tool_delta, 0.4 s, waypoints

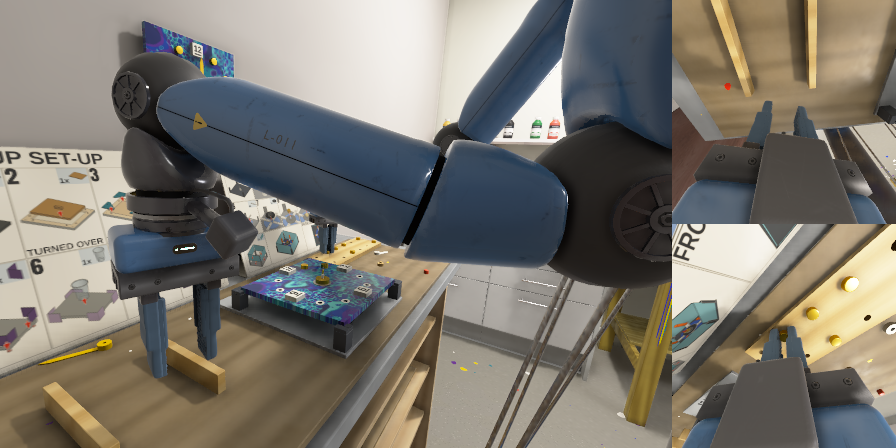R -13 248 845, -1 100 0, 89 1 45, 12. L -138 188 271, 0 100 0, 76 0 65, 34. Base. Camera 1136, 1 21 98, 100 -5 0

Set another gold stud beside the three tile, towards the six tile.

R498499479500500500488 B500500500
